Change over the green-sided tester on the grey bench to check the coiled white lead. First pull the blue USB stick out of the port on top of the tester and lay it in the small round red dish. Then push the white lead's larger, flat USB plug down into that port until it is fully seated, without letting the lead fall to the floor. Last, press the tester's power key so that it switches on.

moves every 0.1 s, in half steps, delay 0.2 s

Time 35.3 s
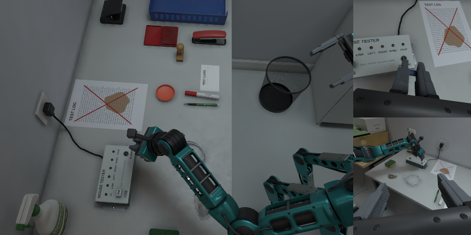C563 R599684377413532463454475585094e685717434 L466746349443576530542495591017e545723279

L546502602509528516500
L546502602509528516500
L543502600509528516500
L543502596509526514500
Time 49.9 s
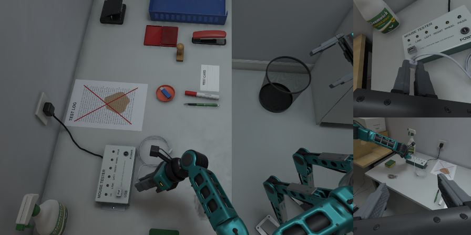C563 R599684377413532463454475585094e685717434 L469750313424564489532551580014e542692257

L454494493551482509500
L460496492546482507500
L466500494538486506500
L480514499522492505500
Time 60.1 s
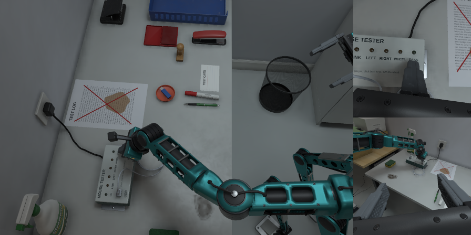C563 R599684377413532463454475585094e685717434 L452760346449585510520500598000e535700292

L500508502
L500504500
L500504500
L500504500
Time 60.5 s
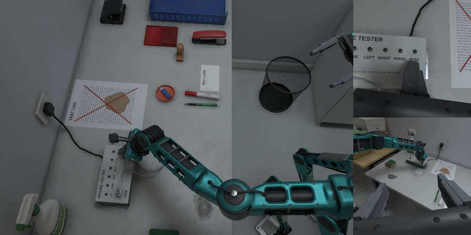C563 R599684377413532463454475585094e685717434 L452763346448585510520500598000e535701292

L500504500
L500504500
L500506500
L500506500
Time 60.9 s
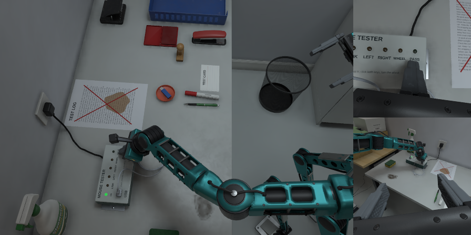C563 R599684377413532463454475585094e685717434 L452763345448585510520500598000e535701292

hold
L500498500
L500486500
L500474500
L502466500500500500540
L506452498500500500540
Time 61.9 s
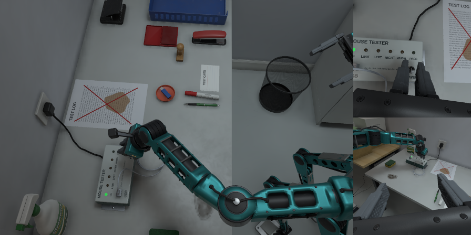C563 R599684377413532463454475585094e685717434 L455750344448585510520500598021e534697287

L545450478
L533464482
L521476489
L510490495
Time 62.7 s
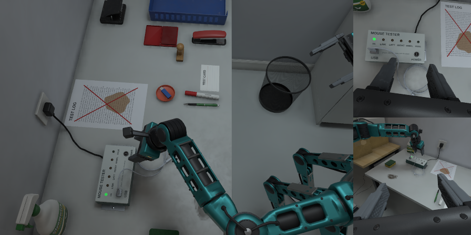C563 R599684377413532463454475585094e685717434 L467735338448585510520500598059e537690271

hold
hold
hold
hold
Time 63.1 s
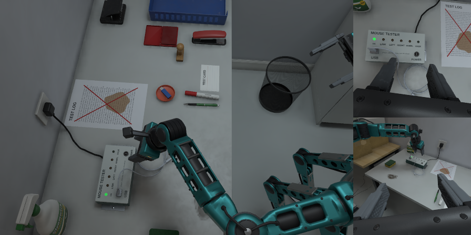C563 R599684377413532463454475585094e685717434 L467735338448585510520500598059e537690271

hold
hold
hold
hold
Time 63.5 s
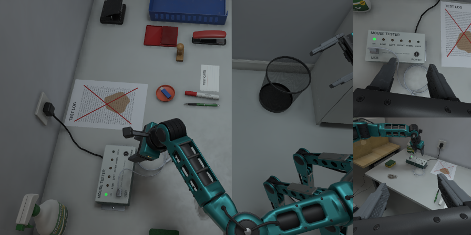C563 R599684377413532463454475585094e685717434 L467735338448585510520500598059e537690271

done
